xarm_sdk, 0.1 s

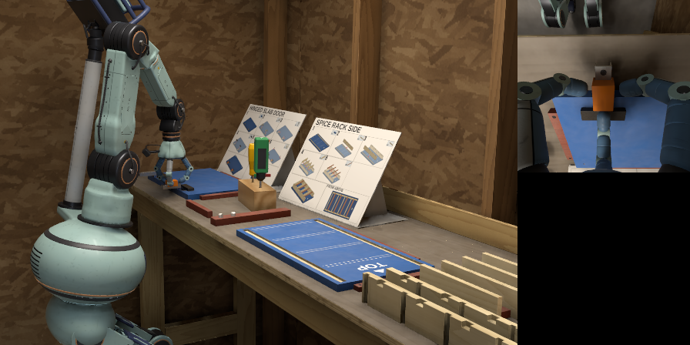R 207 153 43, 1 0 -100, 51 86 0, 42, tips 0 -29 133, 25 14 132, -25 15 133. Base. Camera -642 -2076 548, 46 87 -19, 88 -47 0
arm.set_servo_cartesian([206.5, 152.6, 43.1, 179.9, 0.3, 149.7])
arm.set_gripper_position(251)
arm.move_thumb(0.0, -29.2, 133.0)
arm.move_index(25.1, 14.2, 132.3)
arm.move_middle(-25.2, 14.5, 132.7)
base.move(0.0, 0.0, 0.0)

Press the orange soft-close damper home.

arm.set_servo_cartesian([206.4, 152.5, 43.4, 179.9, 0.3, 149.7])
arm.set_gripper_position(177)
arm.move_thumb(0.0, -21.2, 133.0)
arm.move_index(16.0, 9.2, 132.3)
arm.move_middle(-15.2, 8.5, 132.7)
base.move(0.0, -0.1, 0.0)
